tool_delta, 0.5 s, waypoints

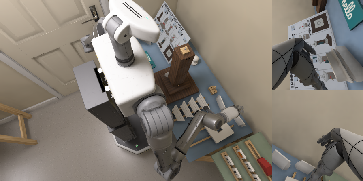R 486 1094 264, 34 93 15, 85 -37 37, 104, tips 9 -10 133, 25 112 135, 7 113 135, -11 113 131. L -14 1234 1004, 47 58 66, -84 6 54, 72, tips 9 10 133, 16 -111 135, 7 -47 80, -11 -43 71. Base. Camera 1997, -7 93 36, 100 8 0

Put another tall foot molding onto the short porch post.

R500500500t500500500i500500500m500500500r500500500 L539503527500500500499t500500500i500499500m500500500r500500500 B500500500
